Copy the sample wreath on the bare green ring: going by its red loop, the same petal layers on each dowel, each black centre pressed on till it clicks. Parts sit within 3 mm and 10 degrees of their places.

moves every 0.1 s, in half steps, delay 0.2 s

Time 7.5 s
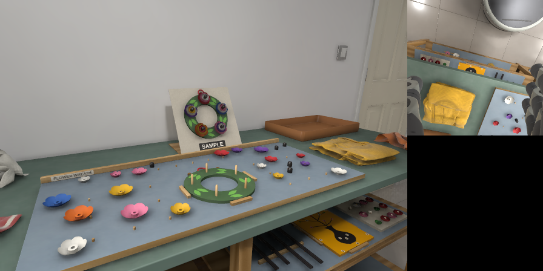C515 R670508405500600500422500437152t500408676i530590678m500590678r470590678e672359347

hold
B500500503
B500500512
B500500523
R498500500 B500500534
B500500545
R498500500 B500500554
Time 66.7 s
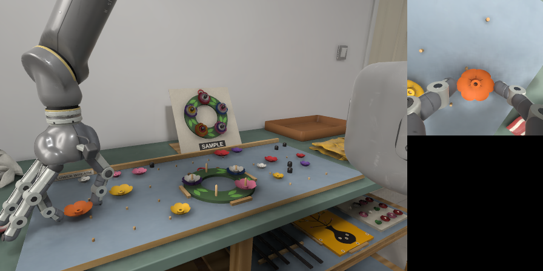C515 R433565365500600500433500426054t500461676i530616664m500538678r470619662e499425344

R582462522500478498500
R600478525498474498500
R610490528498474500500
R616496531500472500500
R616498531500472498500
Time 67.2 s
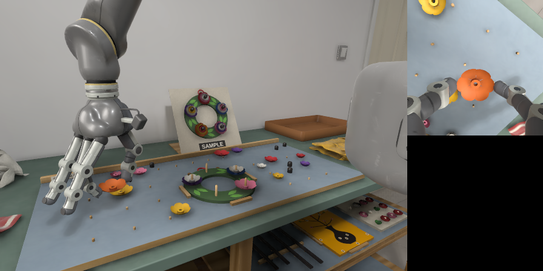C515 R460556372499600500454500411054t500461676i530612667m500538678r470611668e515410349

R614500530498472498500
R614500530498472498500
R616502531500472500500
R612504528500474500500
R596504525500478498500
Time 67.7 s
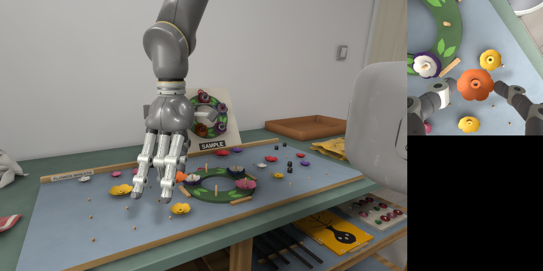C515 R489556380499600500478500403054t500461676i530612667m500538678r470611668e534402356

R577508519500482498500
R547514512500488498500
R524516506500492498500
R510510503
hold
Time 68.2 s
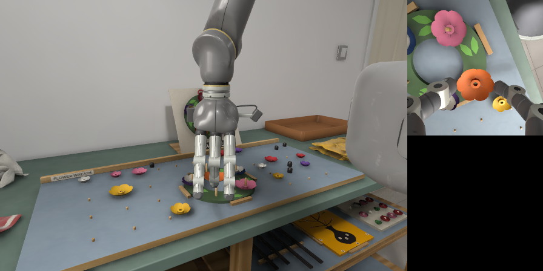C515 R507559384500600500494500400054t500461676i530612667m500538678r470611668e544402361

hold
hold
R498506500
R498510500
R498508500
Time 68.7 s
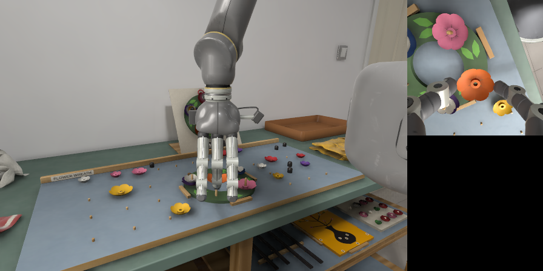C515 R507560385500600500494500400054t500461676i530612667m500538678r470611668e544402361

R498506500
R500506500
R500506500
R500506500500500502500
R500508500
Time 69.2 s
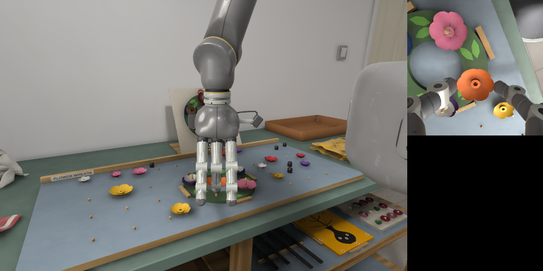C515 R507562385501600500494500400054t500461676i530612667m500538678r470611668e542404362

R500514500
R500520500
R500522500
R500518500
R500514500
